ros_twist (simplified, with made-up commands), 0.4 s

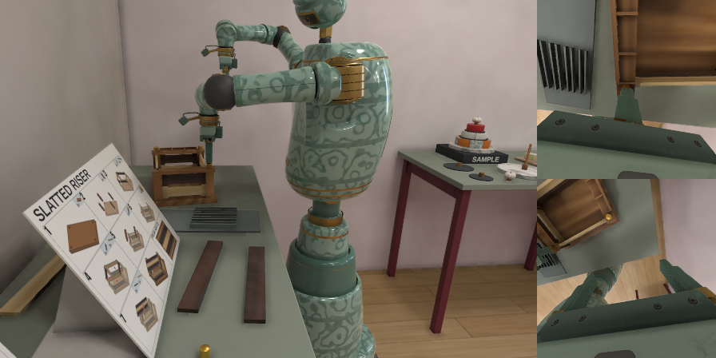R 359 -343 372, 0 -1 -100, -1 -100 1, 110. L 412 -42 153, 1 0 -100, -5 -100 0, 0. Base. Camera 336 1198 485, -10 -95 -31, -99 9 4

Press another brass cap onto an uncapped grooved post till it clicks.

right_twist: {linear: {x: 0.001, y: -0.001, z: 0.000}, angular: {x: 0.00, y: 0.00, z: 0.00}}
right_gripper: {position: 0.110}
left_twist: {linear: {x: -0.002, y: 0.071, z: 0.110}, angular: {x: 0.00, y: 0.00, z: -0.04}}
left_gripper: {position: 0.000}
cmd_vel: {linear: {x: 0.001, y: 0.000}, angular: {z: -0.001}}
